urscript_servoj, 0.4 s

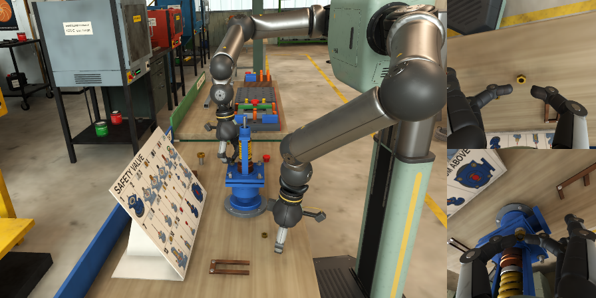R joints 89 8 -109 85 -68 8 -65, 491 18 927, -11 8 -99, -61 -79 0, 11, tips 0 -17 129, 23 79 145, 0 12 130, -23 78 145. L joints 76 64 -120 114 -44 -24 18, 393 317 810, 12 -6 -99, 39 92 -1, 27, tips 0 24 129, 23 -103 129, 0 -21 131, -23 -102 130. Torso joints 826. Base. Camera 586 1059 1434, -6 -91 -40, -100 8 -4
servoj([1.5618, 0.1455, -1.9028, 1.4815, -1.1820, 0.1440, -1.1399]) # right
rq_move(233) # right
set_thumb([0.000, -0.017, 0.129]) # right
set_index([0.023, 0.079, 0.145]) # right
set_middle([0.000, 0.012, 0.130]) # right
set_ring([-0.023, 0.078, 0.145]) # right
servoj([1.3297, 1.1238, -2.0893, 1.9935, -0.7701, -0.4203, 0.3087]) # left
rq_move(200) # left
set_thumb([0.000, 0.024, 0.129]) # left
set_index([0.023, -0.103, 0.129]) # left
set_middle([0.000, -0.021, 0.131]) # left
set_ring([-0.023, -0.102, 0.130]) # left
set_torso([0.826])
set_base([0.000, 0.000, 0.0000])

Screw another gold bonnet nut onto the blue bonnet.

servoj([1.5595, 0.1443, -1.9048, 1.4785, -1.1809, 0.1436, -1.1411]) # right
rq_move(255) # right
set_thumb([0.000, -0.012, 0.126]) # right
set_index([0.023, 0.079, 0.144]) # right
set_middle([0.000, 0.003, 0.126]) # right
set_ring([-0.023, 0.077, 0.145]) # right
servoj([1.2893, 1.0875, -2.0893, 1.9446, -0.7301, -0.4221, 0.3020]) # left
rq_move(199) # left
set_ring([-0.023, -0.103, 0.129]) # left
set_base([0.000, 0.000, -0.0002])
